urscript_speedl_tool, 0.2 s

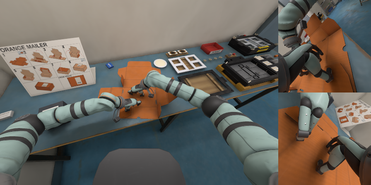R -19 552 352, 0 100 0, -98 0 18, 31, tips 13 9 91, 13 70 91, 5 37 63. L -32 540 255, 12 99 7, -87 14 -48, 33, tips 12 -8 91, 13 -69 92, 5 -37 63. Base. Head 0 46. Camera 554, 0 83 56, 100 0 0

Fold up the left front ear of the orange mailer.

speedl(in_tool([0.000, 0.000, 0.000, 0.00, 0.00, 0.00]), a=5) # right
rq_move(148) # right
set_thumb([0.000, 0.000, 0.000]) # right
set_index([0.000, 0.000, 0.000]) # right
set_middle([0.000, 0.000, 0.000]) # right
speedl(in_tool([-0.009, 0.009, -0.032, 0.02, 0.03, 0.00]), a=5) # left
rq_move(153) # left
set_thumb([0.000, 0.000, 0.000]) # left
set_index([0.000, 0.000, 0.000]) # left
set_middle([0.000, 0.000, 0.000]) # left
set_base([0.000, 0.000, 0.00])
set_head([0.00, 0.00])
